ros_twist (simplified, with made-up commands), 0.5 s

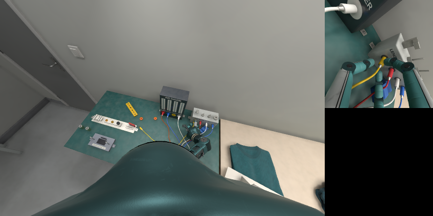R 453 -285 852, 82 -34 -47, -11 -89 45, 28, tips 0 -21 153, 19 11 153, -20 12 153. Base. Camera 100 -5 1651, 55 -4 -83, -7 -100 0

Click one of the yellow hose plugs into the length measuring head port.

twist: {linear: {x: -0.008, y: 0.004, z: 0.001}, angular: {x: 0.11, y: 0.22, z: 0.05}}
gripper: {position: 0.024}
thumb: {thumb_x: 0.000, thumb_y: 0.000, thumb_z: 0.000}
index: {index_x: -0.004, index_y: -0.004, index_z: -0.003}
middle: {middle_x: 0.000, middle_y: 0.000, middle_z: 0.000}
cmd_vel: {linear: {x: 0.000, y: 0.000}, angular: {z: 0.000}}
